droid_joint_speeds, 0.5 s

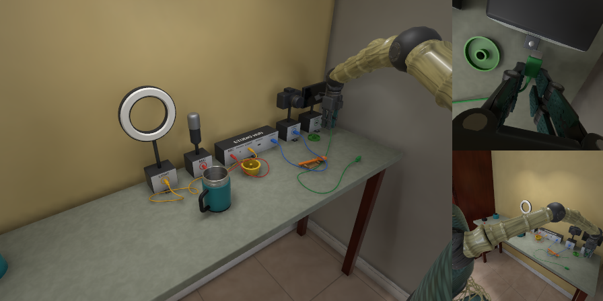R joints 113 26 -13 49 2 -62 -32, 894 -681 58, 0 -1 -100, 4 -100 1, 19. Torso joints 640. Base. Camera 147 355 624, 74 -44 -51, -53 -85 -4

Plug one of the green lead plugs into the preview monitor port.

[-0.04, 0.00, 0.03, -0.08, 0.02, -0.07, 0.01, 1.00, 0.000, 0.000, 0.000, 0.000]
